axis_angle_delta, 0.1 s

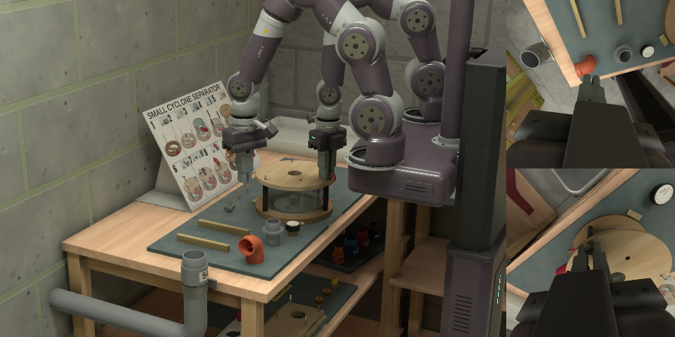R 288 -87 137, 0 0 -100, 43 90 0, 12. L 364 232 216, 0 0 -100, -48 -88 0, 2. Base. Camera -493 1801 876, 44 -83 -34, -88 -47 0

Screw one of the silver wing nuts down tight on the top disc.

right position: 0.0 0.0 0.0; rotation: -0.01 0.01 -1.00 4.9; gripper: 0.0
left position: 0.0 0.0 0.0; gripper: 0.6
base: 0.0 0.0 0.0
